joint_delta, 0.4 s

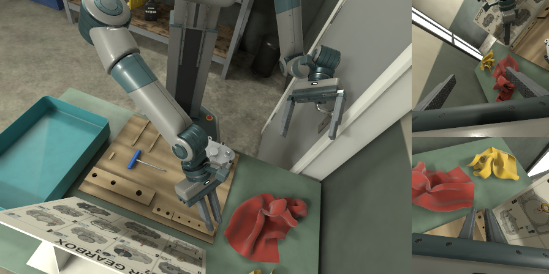R joints 79 6 -110 54 -98 31 18, 838 49 86, 45 37 -81, 62 -78 -1, 21. L joints 8 27 4 128 38 -63 132, 643 288 268, 88 -32 -36, -48 -55 -68, 128. Torso joints 815. Base. Camera 1041 -103 757, -58 17 -79, 4 98 18

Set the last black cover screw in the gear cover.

R478494506472510480459500 B500500500
